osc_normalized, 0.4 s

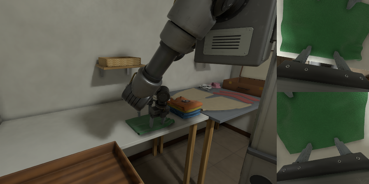R 524 -27 794, -4 2 -100, 31 95 0, 75. L 383 17 792, 20 -7 -98, -31 -95 0, 75. Base. Camera -75 661 1234, 66 -69 -29, -72 -69 0

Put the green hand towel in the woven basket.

[0.007, -0.011, -0.090, 0.000, 0.000, 0.000, -0.36, 0.007, -0.009, -0.084, 0.004, 0.003, 0.001, -0.36, 0.000, 0.000, 0.000]
